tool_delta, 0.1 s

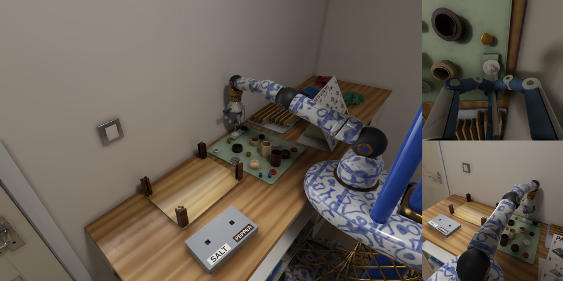R 95 715 1210, -2 100 3, -30 -4 95, 1, tips 0 -8 132, 8 5 132, -7 4 131. Base. Camera 812, -3 56 83, 100 6 0

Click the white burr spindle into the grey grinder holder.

R502498485500500500499t500508494i489493491m510494492 B500500500
